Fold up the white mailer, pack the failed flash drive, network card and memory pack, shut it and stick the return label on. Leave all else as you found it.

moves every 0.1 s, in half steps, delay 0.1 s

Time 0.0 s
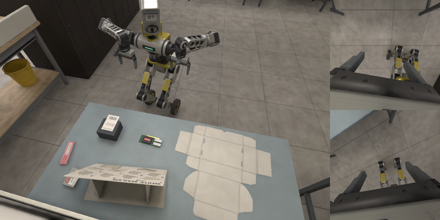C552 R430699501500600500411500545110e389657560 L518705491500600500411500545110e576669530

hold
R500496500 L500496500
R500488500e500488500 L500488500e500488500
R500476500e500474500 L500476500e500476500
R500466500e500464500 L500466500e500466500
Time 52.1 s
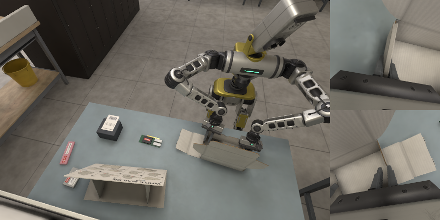C552 R552732373480592466412498547014e504651418 L607750350483587453406500533010e674660367

R399498528523490489500 L499542502
R393506526521492491500e454526595
R390506527523492492500 Le483520500
R391506528523492492500
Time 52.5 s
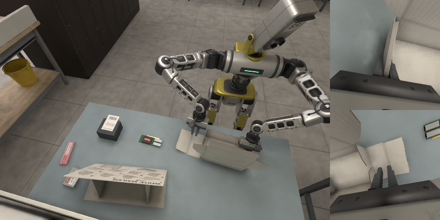C552 R529729381494599485408500538014e489653445 L606751350483587454406499533011e673661367

R395514526520492492500
R400530527516494494500
R415546523512496497500 L500538500500500500500
R437556516
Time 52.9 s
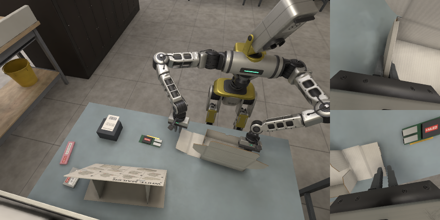C552 R509732387500600497406501534014e487656454 L607751350484588454405500532010e673661367

R463546508
R483522503
R497506498
hold
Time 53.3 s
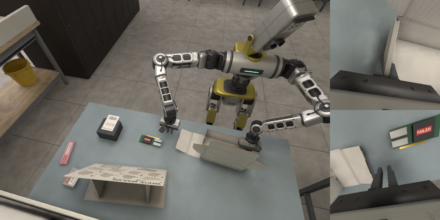C552 R500741390500600500406500533014e487659456 L607751350485588455405500532010e672661367

hold
hold
hold
R500504493
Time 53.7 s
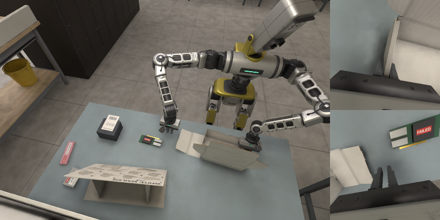C552 R500741390500600500406500533014e487659456 L607751350485588455405500532010e672661367

R499504492
hold
hold
hold
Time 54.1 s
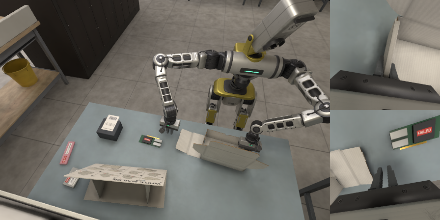C552 R500741390500600500406500533014e487659455 L607751350485588455405500532010e672661367

hold
hold
hold
hold
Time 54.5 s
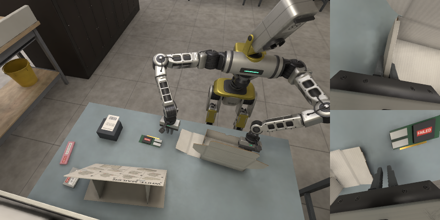C552 R500741390500600500406500533014e487659455 L607751350485588455405500532010e672661367

hold
hold
hold
hold
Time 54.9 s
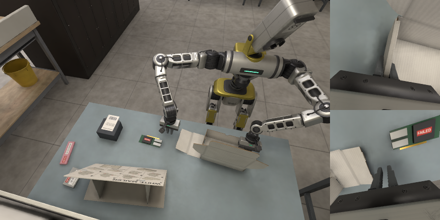C552 R500741390500600500406500533014e487659455 L607752350485588455405500532010e672661367

hold
hold
R503548495502498501540 L498536499
R509588494502498501540 L500538500
